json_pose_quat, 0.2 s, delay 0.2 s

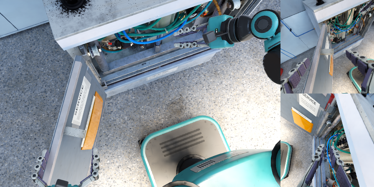R 498 -11 886, 41 59 -70, 91 -28 31, 19. L 289 398 928, 77 -23 -60, -32 -95 -4, 116. Camera 238 220 1585, 20 -7 -98, -35 -94 0
{"right": {"position": [0.498, -0.011, 0.886], "rotation": [0.099, -0.705, -0.593, -0.376], "gripper": 0.019}, "left": {"position": [0.289, 0.398, 0.928], "rotation": [0.056, 0.880, -0.152, 0.446], "gripper": 0.116}}

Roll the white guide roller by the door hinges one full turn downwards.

{"right": {"position": [0.531, 0.099, 0.858], "rotation": [-0.038, -0.668, -0.632, -0.392], "gripper": 0.000}, "left": {"rotation": [0.056, 0.880, -0.152, 0.447]}}
